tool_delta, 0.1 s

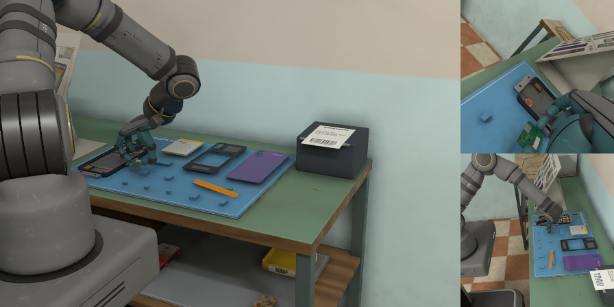R -200 429 1052, -2 100 2, -89 -3 46, 16, tips 14 19 91, 14 58 92, 6 38 54. Base. Camera 1278, -1 36 93, 100 3 0

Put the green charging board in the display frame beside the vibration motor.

R516550493500500499485t500502499i501495499m500500500 B500500500
